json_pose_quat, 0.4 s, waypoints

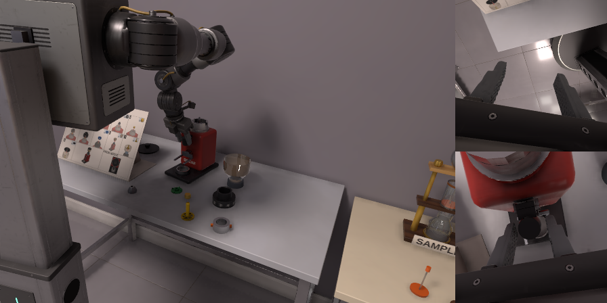R 566 -162 169, 40 -15 -91, -36 -93 -1, 40. L 401 331 346, 0 0 -100, -65 -76 0, 66. Base. Camera -619 -575 703, 89 17 -42, 22 -97 6
{"right": {"position": [0.566, -0.162, 0.169], "rotation": [0.036, 0.960, -0.178, 0.213], "gripper": 0.040}, "left": {"position": [0.401, 0.331, 0.346], "rotation": [0.002, 0.938, -0.346, 0.001], "gripper": 0.066}, "base": [0.000, 0.000, 0.000]}

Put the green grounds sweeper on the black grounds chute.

{"right": {"position": [0.566, -0.162, 0.194], "rotation": [0.037, 0.960, -0.180, 0.210]}, "left": {"position": [0.400, 0.331, 0.346]}}
